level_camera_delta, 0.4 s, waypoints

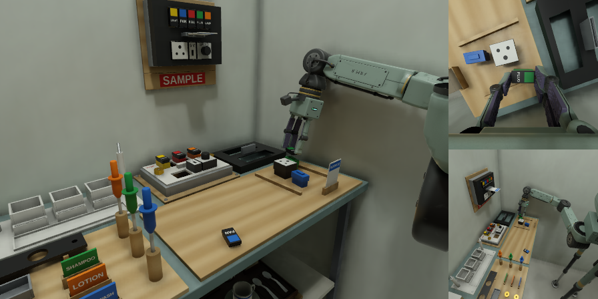R 210 258 787, -23 97 -7, -31 0 95, 44. Base. Camera 343, 0 32 95, 100 1 0

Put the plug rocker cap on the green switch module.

R500515500501499500490 B499500500
